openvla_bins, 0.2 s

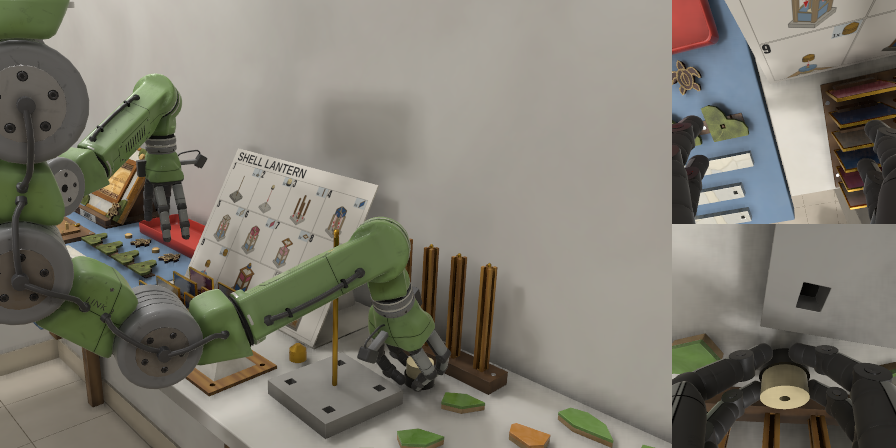R 119 228 1054, 24 78 58, -79 -19 59, 12, tips 18 -16 144, 18 12 143, -18 25 147, -18 -25 146. L -344 -1 1390, -1 95 30, 47 27 -84, 126, tips 18 74 147, 18 -74 147, -18 -74 147, -18 74 147. Base. Camera 561, 1 -95 -30

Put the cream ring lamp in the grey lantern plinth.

128 127 128 128 128 128 6 128 124 129 128 135 130 128 134 131 128 122 131 128 128 128 128 128 128 255 128 128 128 128 128 128 128 128 128 128 128 128 128 128 128
